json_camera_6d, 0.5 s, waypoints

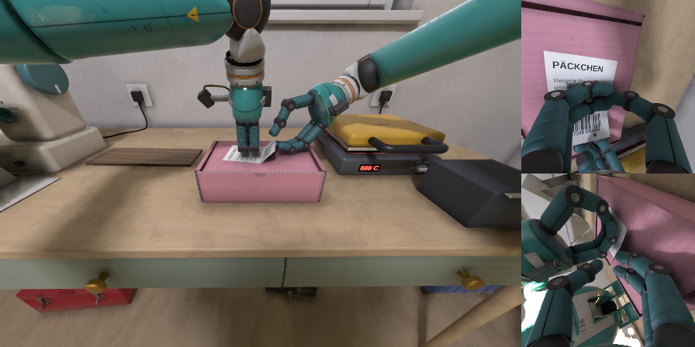R 38 -74 349, -81 58 -8, 41 66 63, 15, tips 0 -16 145, 12 18 148, -12 14 146. L -23 -64 396, 0 59 80, 0 -80 59, 0, tips 0 7 129, 12 -2 130, -12 -2 129. Base. Head 0 31. Camera 989, 0 -85 -52
{"right": {"position": [0.038, -0.074, 0.349], "rotation": [-0.416, -0.474, 0.776, 0.411, 0.663, 0.626], "gripper": 0.015, "thumb": [0.000, -0.016, 0.145], "index": [0.012, 0.018, 0.148], "middle": [-0.012, 0.014, 0.146]}, "left": {"position": [-0.023, -0.064, 0.396], "rotation": [-1.000, 0.002, 0.000, -0.002, -0.804, 0.594], "gripper": 0.000, "thumb": [0.000, 0.007, 0.129], "index": [0.012, -0.002, 0.130], "middle": [-0.012, -0.002, 0.129]}, "base": [0.000, 0.000, 0.000], "head": [0.002, 0.548]}

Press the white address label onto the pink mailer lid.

{"right": {"position": [0.037, -0.073, 0.348], "rotation": [-0.415, -0.474, 0.776, 0.388, 0.679, 0.623], "gripper": 0.013, "thumb": [0.000, -0.016, 0.145], "index": [0.012, 0.013, 0.146], "middle": [-0.012, 0.015, 0.147]}, "left": {"position": [-0.024, -0.053, 0.404], "rotation": [-1.000, 0.000, -0.003, -0.002, -0.804, 0.595], "gripper": 0.000, "thumb": [0.000, 0.006, 0.128], "index": [0.012, -0.002, 0.130], "middle": [-0.012, -0.003, 0.130]}, "base": [0.000, 0.000, 0.000], "head": [0.002, 0.548]}
